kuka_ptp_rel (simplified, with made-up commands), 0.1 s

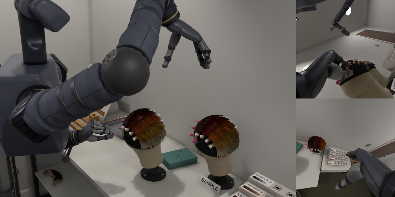R joints 130 40 -84 100 94 -97 61, 487 -148 618, 0 0 -100, 100 0 0, 96, tips 15 -12 123, 21 106 124, 4 106 125, -13 107 122, -28 104 102. L joints -52 -10 14 123 141 -60 -163, 294 177 229, 98 -12 -13, -6 47 -88, 0, tips 16 -36 124, 17 -58 126, 7 -45 63, -10 -43 56, -22 -41 51. Torso joints 755. Base. Camera 189 -1001 849, 20 91 -36, 98 -21 3

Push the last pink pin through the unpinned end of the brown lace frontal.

R: PTP_REL {A1 -0.03, A2 0.03, A3 -0.01, A4 0.05, A5 -0.02, A6 0.03, A7 0.01}
L: PTP_REL {A1 0.12, A2 0.39, A3 -0.27, A4 -0.08, A5 0.27, A6 0.38, A7 -0.29}
